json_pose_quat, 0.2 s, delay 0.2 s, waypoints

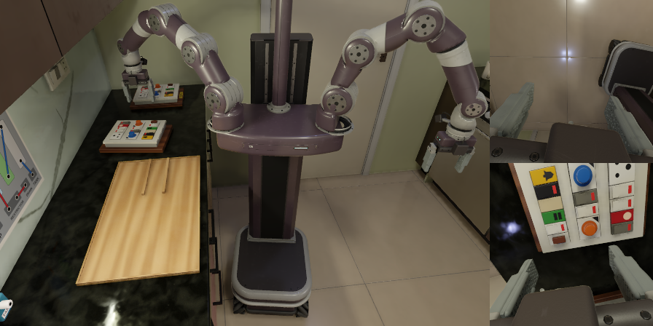R -202 -589 183, 0 1 -100, 4 -100 -1, 94. L 179 525 138, 0 0 -100, 0 -100 0, 94. Base. Camera 1007 -50 770, -79 -6 -61, -6 100 -2
{"right": {"position": [-0.202, -0.589, 0.183], "rotation": [0.004, -1.000, -0.023, 0.001], "gripper": 0.094}, "left": {"position": [0.179, 0.525, 0.138], "rotation": [0.000, 1.000, 0.000, 0.000], "gripper": 0.094}, "base": [0.000, 0.000, 0.000]}

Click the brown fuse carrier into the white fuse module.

{"done": true}
